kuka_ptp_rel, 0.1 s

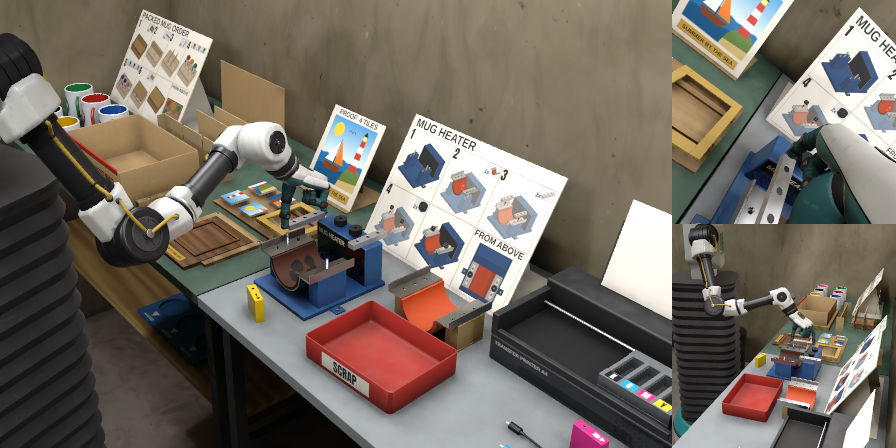R joints 11 28 98 15 -73 22, 493 -412 132, 0 0 -100, 95 -32 0, 59, tips 14 -3 124, 15 95 126, 6 45 63, -10 42 56, -22 42 51. Torso joints 440. Base. Camera -768 -1303 952, 74 48 -48, 54 -84 0

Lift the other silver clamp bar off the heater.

PTP_REL {A1 3.16, A2 -0.78, A3 -4.41, A4 -0.24, A5 1.20, A6 -1.78}
GRIP(43.2)
